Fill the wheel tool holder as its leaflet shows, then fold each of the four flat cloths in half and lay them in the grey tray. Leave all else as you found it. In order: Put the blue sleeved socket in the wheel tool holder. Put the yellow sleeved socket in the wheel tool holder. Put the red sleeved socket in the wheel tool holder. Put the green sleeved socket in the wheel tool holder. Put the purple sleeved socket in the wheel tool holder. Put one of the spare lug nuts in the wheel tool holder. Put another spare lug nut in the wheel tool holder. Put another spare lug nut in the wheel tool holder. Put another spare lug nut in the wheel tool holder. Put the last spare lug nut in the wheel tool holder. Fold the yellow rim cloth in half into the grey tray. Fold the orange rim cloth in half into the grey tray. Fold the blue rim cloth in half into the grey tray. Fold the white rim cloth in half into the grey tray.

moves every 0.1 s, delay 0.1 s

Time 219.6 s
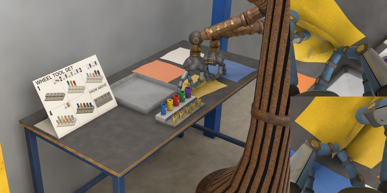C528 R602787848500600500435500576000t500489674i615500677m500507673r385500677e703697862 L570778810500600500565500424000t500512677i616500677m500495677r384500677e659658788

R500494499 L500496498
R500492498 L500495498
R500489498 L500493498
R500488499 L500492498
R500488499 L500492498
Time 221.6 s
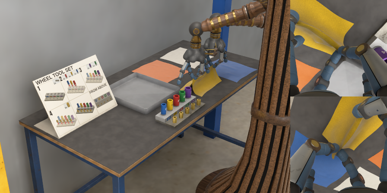C528 R602765849500600500435500576000t500489674i615500677m500507673r385500677e704695866 L570765809500600500565500424000t500512677i616500677m500495677r384500677e662651789

hold
R500496498 L500497498
R500493498 L500494498
R501490499 L500490499
R501487499 L500487499
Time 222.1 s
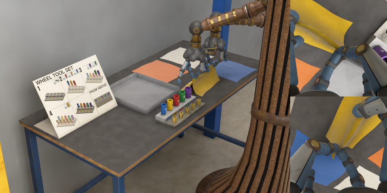C528 R602763849500600500435500576000t500489674i615500677m500507673r385500677e704694866 L570763809500600500565500424000t500512677i616500677m500495677r384500677e663650789

R500484498 L501484499
R500481498 L501482498e503488504
R500480499 L500481499
R500480499e497494510 L499480499
R498480500e494488518 L499481500
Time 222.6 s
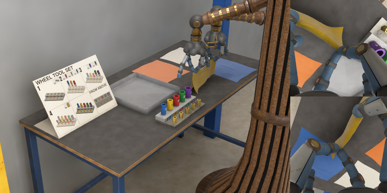C528 R603754849500600500435500576000t500489674i615500677m500507673r385500677e704694867 L570754809500600500565500424000t500512677i616500677m500495677r384500677e665645791

R496482503e492490515 L497482502
R492484505e491495510 L493484504e497501502
R489487508e488492515 L489487507e494505503
R487491509e486487521 L487491508
R486494510e487490516 L486494510
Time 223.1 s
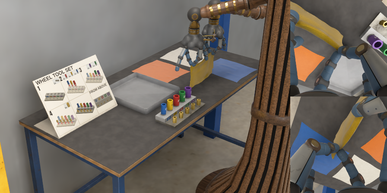C528 R599746851500600500435500576000t500489674i615500677m500507673r385500677e699689875 L567746812500600500565500424000t500512677i616500677m500495677r384500677e664643792

R486495511e488494510 L486495511
R487495512e488490514 L487495510
R488496509e489487517 L488496508
R490496507e491488514 L490497506
R493496505e494492508 L493497505
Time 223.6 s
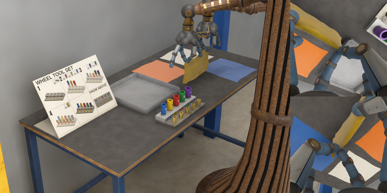C528 R591743858501600500435500576000t500489674i615500677m500507673r385500677e691684884 L559743818500600499565500424000t500512677i616500677m500495677r384500677e657643797

R495498503 L495497503
hold
hold
hold
R500499499
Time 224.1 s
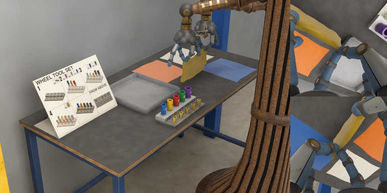C528 R589743860500600500435500576000t500489674i615500677m500507673r385500677e689682886 L557743820500600500565500424000t500512677i616500677m500495677r384500677e655643799

L500500499
hold
R500499499
hold
hold
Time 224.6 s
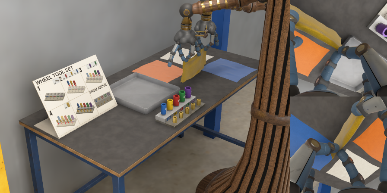C528 R589743860500600500435500576000t500489674i615500677m500507673r385500677e689682886 L557743820500600500565500424000t500512677i616500677m500495677r384500677e655643799

hold
hold
hold
hold
hold
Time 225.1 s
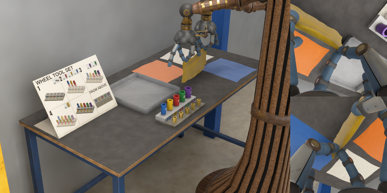C528 R589743860500600500435500576000t500489674i615500677m500507673r385500677e689682886 L557743820500600500565500424000t500512677i616500677m500495677r384500677e655643799

hold
hold
hold
hold
hold
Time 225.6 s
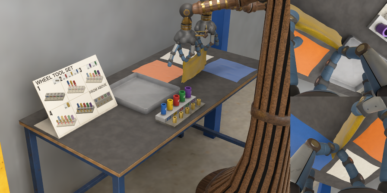C528 R589743860500600500435500576000t500489674i615500677m500507673r385500677e689682886 L557743820500600500565500424000t500512677i616500677m500495677r384500677e655643799

R498499496 L497499496
R495498493 L494498493
R491498489 L491497489
R489498486500501500500 L489497486500499500500
R486497482e481504499 L486497482
R483496480e476497506 L483497480500499500500
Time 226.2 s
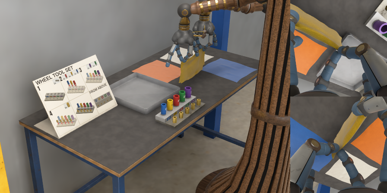C528 R586742856500600500435500576000t500489674i615500677m500507673r385500677e684684885 L553742816500600500565500424000t500512677i616500677m500495677r384500677e653644800

R482496480e473492511 L482497479
R482496480500501500500e474495506 L482497480500499500500
R483496479e476501500 L482496479
R483496479500501501500e475496503 L483496479500499500500
R483497479e472491507 L483497479
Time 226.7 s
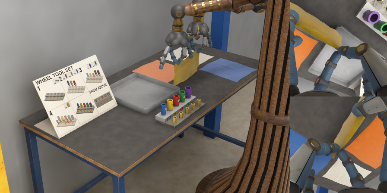C528 R576740846501600500436501577000t500489674i615500677m500507673r385500677e670682887 L544740805500600500567500425000t500512677i616500677m500495677r384500677e645647802

R483497479e473494503 L483497479500499500500
R483498478500501500500e475501495 L483498478
R483498478e477505491 L484499478500499500500
R484499478500501501500e478505491 L484499478
R485499478 L484499477500499500500
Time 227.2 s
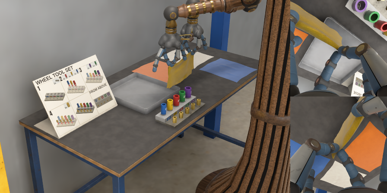C528 R566739835501600500438500578000t500489674i615500677m500507673r385500677e655681886 L534739794500600500568500426000t500512677i616500677m500495677r384500677e636651805

R485499477 L485499477
R484500477500501500500e477503491 L484500478500499500500
R484500478e474494497 L484500478
R484499478e472487501 L484500478500499500500
R484499478500501501500e474491497 L484499478
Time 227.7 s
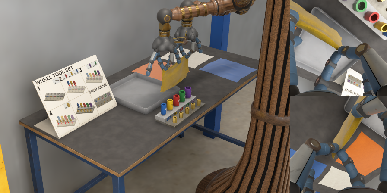C528 R558740823501600500439500579000t500489674i615500677m500507673r385500677e641682882 L526739783500600500569500427000t500512677i616500677m500495677r384500677e626656806

R484499478e477499491 L484499477500499501500
R485499478e479502488 L485499477
R485499477e479501487 L485499478501499500500
R485499477500501501500e479500487 L484500478501499500500e476517495
R484500478 L484501477500499500500e480528486
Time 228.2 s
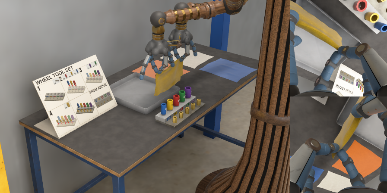C528 R550739812500600500440500580000t500489674i615500677m500507673r385500677e628680877 L518739772500600500570500428000t500512677i616500677m500495677r384500677e614660807

R484501478 L484501477500499500500e482533482
R485502479500501500500 L485503479500499500500e482531481
R488509482 L488510482500499500500e484523485
R491515486 L491515486
R496518492 L495518492
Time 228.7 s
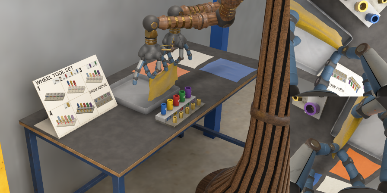C528 R540741800501600501442500581000t500489674i615500677m500507673r385500677e617680869 L508741760501600500571500430000t500512677i616500677m500495677r384500677e605675798

R500517498499501501500 L500517498500499501500
R502513500 L502513499
R502509500 L502508500
R501504499 L501504500
hold
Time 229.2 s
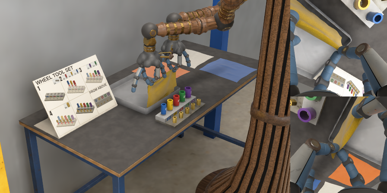C528 R539750798500600500442500582000t500489674i615500677m500507673r385500677e618684866 L507750758500600500572500431000t500512677i616500677m500495677r384500677e604678796

hold
hold
hold
L501499499
hold
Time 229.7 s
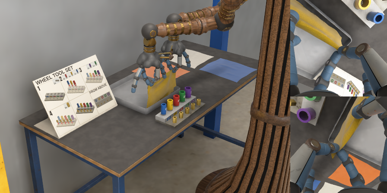C528 R539750798500600500442500582000t500489674i615500677m500507673r385500677e618684866 L507750758500600500572500431000t500512677i616500677m500495677r384500677e604679796

R502500500
hold
hold
R501499499
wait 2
R500501499 L500501499
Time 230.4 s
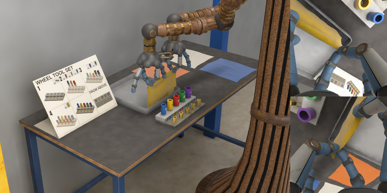C528 R539750798500600500442500582000t500489674i615500677m500507673r385500677e618684866 L507750758500600500572500431000t500512677i616500677m500495677r384500677e604679796

R500504499 L500504500
R500506500 L500506500
R499508501 L500508501
R497509502e498498500 L499510502
R495510503 L496510504
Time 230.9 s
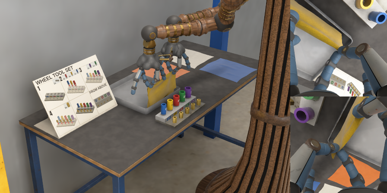C528 R539753799500600500442501582000t500489674i615500677m500507673r385500677e619685865 L506753758500600500572500431000t500512677i616500677m500495677r384500677e604679795

R494510505 L494510505
R493510505 L493510505
R493508506 L493509505
R493508506 L493508505
R493509506 L493508505
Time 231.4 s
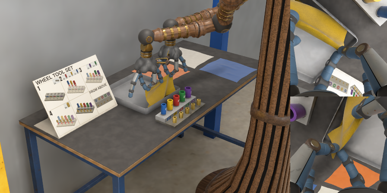C528 R535759801500600500442501582000t500489674i615500677m500507673r385500677e617684865 L503759761500600500572500431000t500512677i616500677m500495677r384500677e602680794

R493509506 L493508506
R493508506 L493509506501500500500
R493508505 L493508506e490499502
R493508506 L493508506
R493508506e494496500 L493508506
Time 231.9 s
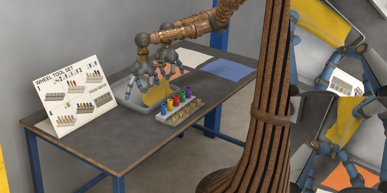C528 R530764805500600500442501582000t500489674i615500677m500507673r385500677e616684863 L498764765500600500572500431000t500512677i616500677m500495677r384500677e598681794

R493508506 L493508506
R493508506 L493508506
R493508506 L493508506
R493508505 L493508506
R493508505 L493508506
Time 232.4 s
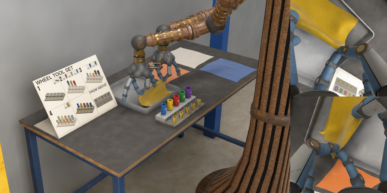C528 R526769809500600500442501582000t500489674i615500677m500507673r385500677e614683863 L494769769500600500572500431000t500512677i616500677m500495677r384500677e594682793

R493508506 L493509506
R493508506 L493508505
R493508506 L493508505
R493508506 L493508506
R493508506 L493508506
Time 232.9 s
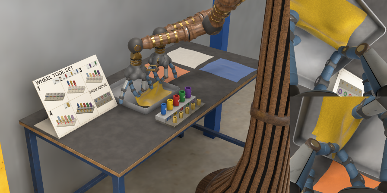C528 R521774812501600500442501582000t500489674i615500677m500507673r385500677e612683860 L489774772500600500572500431000t500512677i616500677m500495677r384500677e590683792

R493508506 L493508506
R493508506 L493508506
R493508506 L493508506e488498500
R493508506 L493508506
R493508506 L493508506
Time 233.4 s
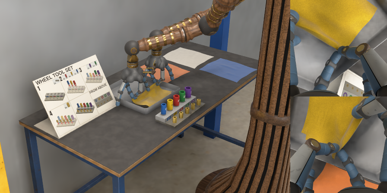C528 R517779816501600500442501582000t500489674i615500677m500507673r385500677e609683858 L485779776500600500572500431000t500512677i616500677m500495677r384500677e585683791

R493508506e491496496 L493508506
R494507506 L494507505
R495505504 L495505504
R497503503 L497503503
R499502502 L498502502
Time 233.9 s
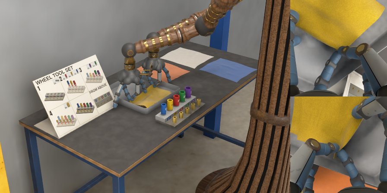C528 R513784819500600500442501582000t500489674i615500677m500507673r385500677e605681856 L481784779500600500572500431000t500512677i616500677m500495677r384500677e581683790

R500501501
L501500500
hold
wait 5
L502499500
hold
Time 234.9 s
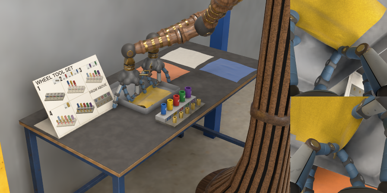C528 R512784819500600500442500582000t500489674i615500677m500507673r385500677e605681855 L480784779500600501572500431000t500512677i616500677m500495677r384500677e580683790

L501499500
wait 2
L500499500
R500499500 L499499500
R500499501 L498499501
R500500501 L498500501
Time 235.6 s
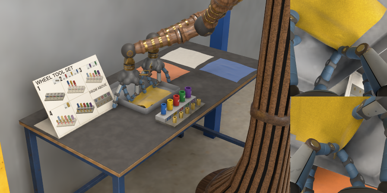C528 R512784820500600500442500582000t500489674i615500677m500507673r385500677e605681855 L480784780500600501572500431000t500512677i616500677m500495677r384500677e580683790

R500500501 L498500501
L499499501
R500499500 L499499501
R500499500
hold
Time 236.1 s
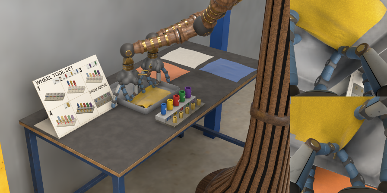C528 R512785820500600500442500582000t500489674i615500677m500507673r385500677e605681855 L478785780500600501572500431000t500512677i616500677m500495677r384500677e578683790

hold
Ri501500500r499500500 Lt500478485m500532473
Rt500509494i509500496m500486490r492500496 Lt500486490i508500496m500521483r492500496
Rt500495501i520500489m500505501r480500489 Lt500503498i519500489m500497496r483500491
Rt500485505i523500486m500519506r476500486 Lt500514502i523500486m500480502r475500485
Rt500483505i519500487m500522507r479500486 Lt500517503i519500487m500476504r483500489
Ri513500490m500517505r487500490 Lt500513503i513500490r486500489
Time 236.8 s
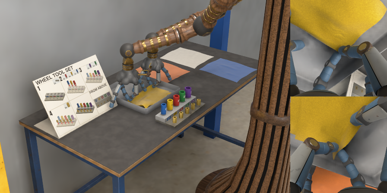C528 R511785820500600500442500582009t500483676i633500668m500512674r367500667e604681855 L478785780500600501572500431005t500516676i632500668m500491674r368500668e578683790

Rt500496501m500507502 Lt500504501i508500493m500491502
hold
hold
Ri501500499
hold
hold
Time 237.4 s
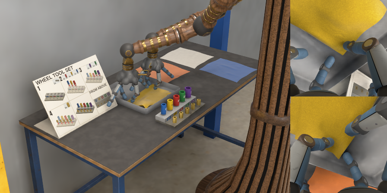C528 R511785820500600500442500582037t500472679i646500657m500528679r354500658e604681855 L478785780500600501572500431036t500528679i646500657m500472679r354500658e578683790

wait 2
R501496500 L501496500
R501492500 L501492500
R501487501 L501487500
R501484501 L501483500e498493506
R503480502 L502480502e499491508
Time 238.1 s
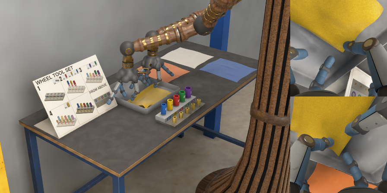C528 R511781820500600500442500582037t500472679i646500657m500528679r354500658e605681856 L478781781500600501572500431036t500528679i646500657m500472679r354500658e579682791

R504477503 L504477503e502491508
R506476505 L506476504
R507476506e504492513 L508476504
R508477506e504492514 L508477505
R508477506 L508477506
